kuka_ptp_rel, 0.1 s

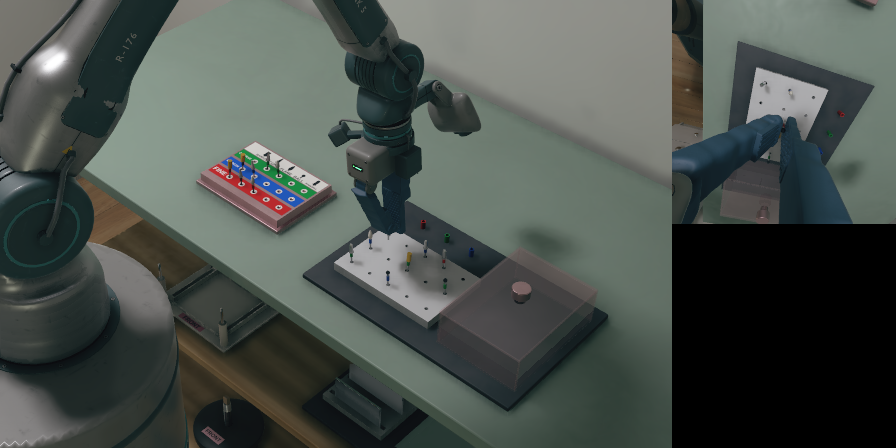R joints 17 34 116 -12 28 88, 493 -167 87, 0 -10 -100, 100 -8 1, 4. Torso joints 202. Camera -487 -834 1081, 60 47 -64, 62 -78 1

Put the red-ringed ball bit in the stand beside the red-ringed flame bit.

PTP_REL {A1 -1.61, A2 -1.02, A3 1.03, A4 1.02, A5 -0.12, A6 0.75}
GRIP(0.0)
